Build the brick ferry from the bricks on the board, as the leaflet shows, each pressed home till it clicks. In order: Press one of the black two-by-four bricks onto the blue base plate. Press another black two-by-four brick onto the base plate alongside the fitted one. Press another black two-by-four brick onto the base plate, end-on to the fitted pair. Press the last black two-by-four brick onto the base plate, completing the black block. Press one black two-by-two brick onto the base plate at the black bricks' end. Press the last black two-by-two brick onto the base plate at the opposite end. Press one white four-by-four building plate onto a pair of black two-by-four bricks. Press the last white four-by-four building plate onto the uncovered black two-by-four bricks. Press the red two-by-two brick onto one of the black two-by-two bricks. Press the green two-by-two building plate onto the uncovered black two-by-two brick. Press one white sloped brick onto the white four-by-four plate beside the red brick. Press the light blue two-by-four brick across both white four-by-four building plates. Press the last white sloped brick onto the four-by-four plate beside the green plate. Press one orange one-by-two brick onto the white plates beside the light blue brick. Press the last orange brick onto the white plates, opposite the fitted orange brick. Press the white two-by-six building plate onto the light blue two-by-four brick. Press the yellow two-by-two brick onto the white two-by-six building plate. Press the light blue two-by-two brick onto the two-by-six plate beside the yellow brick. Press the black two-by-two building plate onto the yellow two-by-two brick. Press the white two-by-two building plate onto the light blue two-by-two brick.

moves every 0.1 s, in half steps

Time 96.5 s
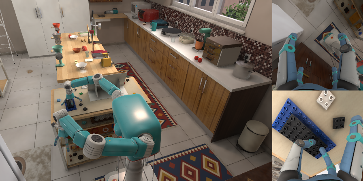C534 R352789607501600502542501409020t500483623i595500609m500516623r407500611e423722613 L402735443500600500465500594126t500573623i573500623m500427623r427500623e457688397

R519476493498484501500t500501500r497500497
R537484488500476500500t500504498i500500501m500494497r499500499
R553494481500470500500t500502500i501500500m500498500r499500499
R567500475500468500500t500502499i499500501m500495498r501500500
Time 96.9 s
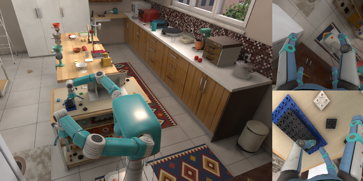C534 R360785604500600501557501418015t500486622i596500608m500514622r404500609e429716617 L402735443500600500465500594126t500573623i573500623m500427623r427500623e457688397

R574502473498468501500t500504498i496500503m500494497r504500504
R578502471498466501500t500499501i500500499m500501501r499500499
R578502471500466500500t500501500i502500498m500498500r499500500
R570502473500468500500t500502499i501500499m500496498r504500503
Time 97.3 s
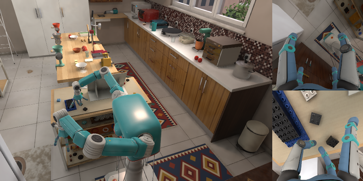C534 R376785598500600501575501434012t500486622i592500612m500512622r405500609e439707622 L402735443500600500465500594126t500573623i573500623m500427623r427500623e457688397

R560502479499468498500t500499501i506500495m500503501r499500499
R542502485499476498500m500504502r498500498
R527502491499484498500i505500495r495500496
R514502496i502500498r498500498
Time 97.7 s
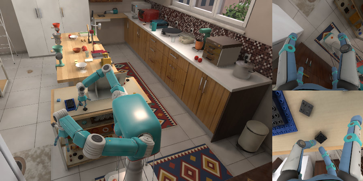C534 R385785594500600501586500449014t500486623i596500609m500513623r406500611e444702622 L402735443500600500465500594126t500573623i573500623m500427623r427500623e457688397

R504502500498498501500i501500499r497500497
Rr498500498
R500502500500500500500
hold
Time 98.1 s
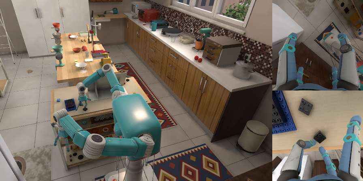C534 R386785594500600500587500450015t500485623i595500610m500514623r404500608e445701622 L402735443500600500465500594126t500573623i573500623m500427623r427500623e457688397

hold
hold
hold
hold
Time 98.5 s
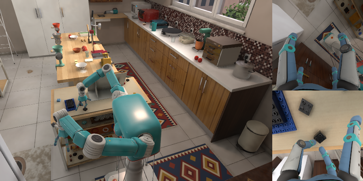C534 R386785594500600500587500450015t500485623i595500610m500514623r404500608e445701622 L402735443500600500465500594126t500573623i573500623m500427623r427500623e457688397

hold
R500502500
hold
hold
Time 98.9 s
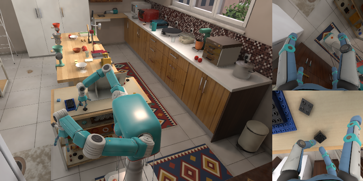C534 R386785594500600500586500450015t500485623i595500610m500514623r404500608e444702622 L402735443500600500465500594126t500573623i573500623m500427623r427500623e457688397

hold
R505510504
R509520508
R510528510
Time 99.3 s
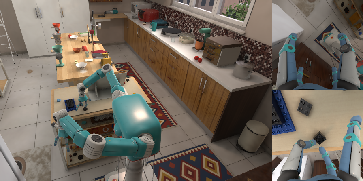C534 R386787595500600500586500450015t500485623i595500610m500514623r404500608e445702622 L402736443500600500465500594126t500573623i573500623m500427623r427500623e457688397

R509532508
R505526504
R501516502
hold
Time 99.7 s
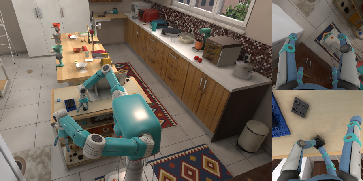C534 R387792596500600500587500450015t500485623i595500610m500514623r404500608e444703623 L402736443500600500465500594126t500573623i573500623m500427623r427500623e457688397

hold
R503502501t500505500m500496500
Rm500495500
Rt500502499i501500499m500497499
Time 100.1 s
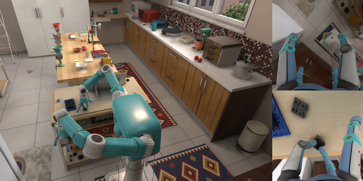C534 R387792596500600500586500450013t500487624i595500610m500513624r404500608e444703623 L402735443500600500465500594126t500573623i573500623m500427623r427500623e457688397

Rt500505497i499500500m500493496r503500503
Rt500508496i497500503m500489495r505500504
Ri496500504m500491496r505500504
Ri496500503r505500504
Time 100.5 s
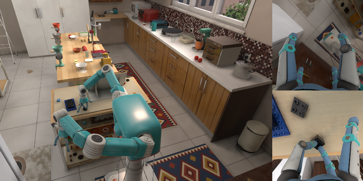C534 R387792596500600500587500450008t500489623i591500613m500510623r408500612e444703623 L402736443500600500465500594126t500573623i573500623m500427623r427500623e457688397

Ri496500503r505500504
Rr505500504
R500500500500502500500r506500504
R493488500500508500500
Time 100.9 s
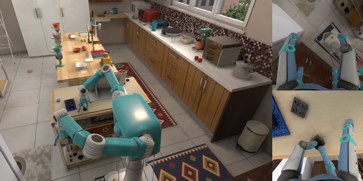C534 R387792596500600500586500450008t500489623i586500617m500511623r412500615e444703623 L402736443500600500465500594126t500573623i573500623m500427623r427500623e457688397

R481472499500514500500
R467458499500522500500i501500499r503500502
R450452497498530501500r504500502
R436468498498534501500
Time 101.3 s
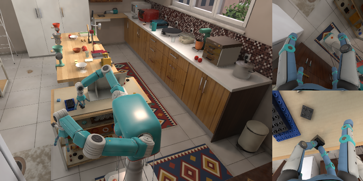C534 R380784595500600500577500436008t500490623i585500618m500511623r417500619e442704622 L402735443500600500465500594126t500573623i573500623m500427623r427500623e457688397

R429490497500534500500
R424502496501532502500r502500501e446540478
R425502495501532502500e445540474
R432500495501532502500e449538472
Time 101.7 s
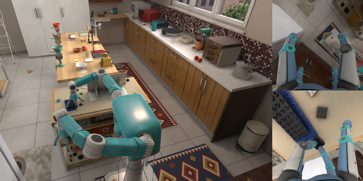C534 R364782595499600500559501419008t500490623i584500618m500511623r420500620e431713618 L402736443500600500465500594126t500573623i573500623m500427623r427500623e457688397

R444504500500532500500e456532472
R461502500500524500500
R477500500501516502500
R490500499501508502500
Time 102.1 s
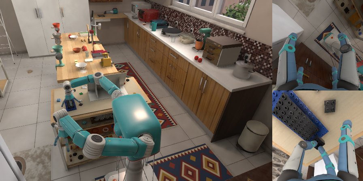C534 R354782595499600501543501410008t500490623i584500618m500511623r421500620e424718613 L402736443500600500465500594126t500573623i573500623m500427623r427500623e457688397

hold
hold
hold
hold
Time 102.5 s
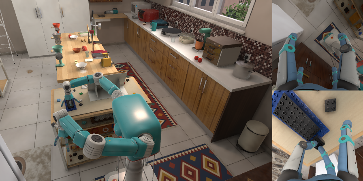C534 R354782594499600501542501409008t500490623i584500618m500511623r421500620e423719613 L402736443500600500465500594126t500573623i573500623m500427623r427500623e457688397

R502502499499500498500
R500510500
R500520500499500498500
R501528502
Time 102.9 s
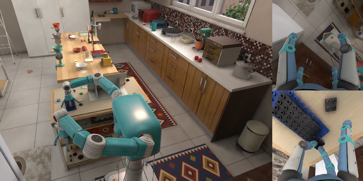C534 R354784594500600500542500409008t500490623i584500618m500511623r421500620e423720612 L402736443500600500465500594126t500573623i573500623m500427623r427500623e457688397

R501530502
R501524502
R501514502
R501506502
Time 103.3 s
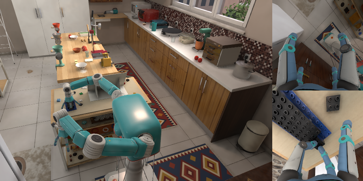C534 R354789594501600500542500409008t500490623i584500618m500511623r421500620e422722612 L402736443500600500465500594126t500573623i573500623m500427623r427500623e457688397

hold
hold
R503502501
R503504501
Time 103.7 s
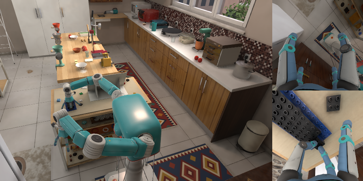C534 R354789595501600500542500409008t500490623i584500618m500511623r421500620e422722612 L402736443500600500465500594126t500573623i573500623m500427623r427500623e457688397

R503504501499498498500
R501508502
R500514500500500500500
R503522501
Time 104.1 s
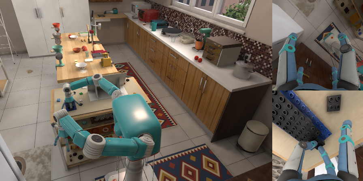C534 R354790595501600500542499409007t500490623i584500618m500511623r421500620e422722612 L402735443500600500465500594126t500573623i573500623m500427623r427500623e457688397

R503526501
R503526501
hold
hold
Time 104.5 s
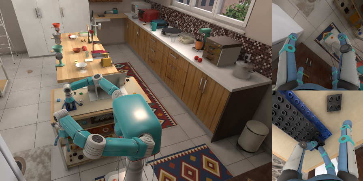C534 R354791595500600500542500409008t500490623i584500618m500511623r421500620e422723612 L402735443500600500465500594126t500573623i573500623m500427623r427500623e457688397

hold
Li504500498r496500498
Li511500494r489500494
Li516500491r484500491
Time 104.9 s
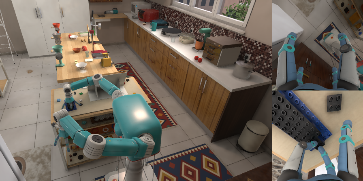C534 R354791595500600500542500409008t500490623i584500618m500511623r421500620e422723612 L402735443500600500465500594126t500573623i576500621m500427623r424500621e457688397

Li519500488r481500488
hold
Li508500494r492500494
Li504500497r496500497
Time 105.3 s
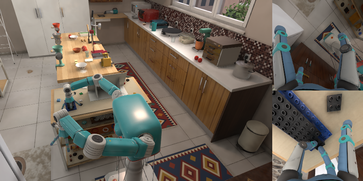C534 R354791595500600500542500409008t500490623i584500618m500511623r421500620e422723612 L402735443500600500465500594126t500573623i594500610m500427623r406500610e457688397

hold
L500502500t500496500m500504500
R500518500t500503498m500494497r496500498 L506502494500492500500t500488500m500512500
R500512500t500498500i508500494m500500499r489500493 L515502486500484500500t500488500m500512500
